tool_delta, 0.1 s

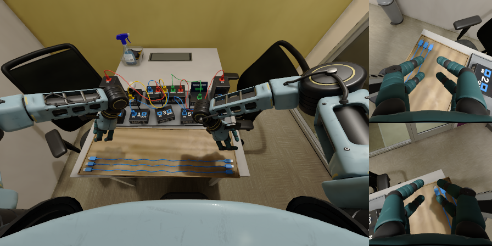R 206 524 229, 65 73 -23, -35 1 -94, 23, tips 19 -20 131, 19 20 131, -19 20 131, -19 -20 131. L -364 506 260, -57 78 -27, -42 0 91, 23, tips 19 19 131, 19 -20 131, -19 -20 131, -19 20 131. Base. Head 0 57. Camera 688, 0 84 54, 100 0 0

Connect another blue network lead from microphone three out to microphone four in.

R474525532517522485499t500501500i500500500m500500500r500500500 L529494562485523516501t500500500i500500500m500500500r500500500 B500500500
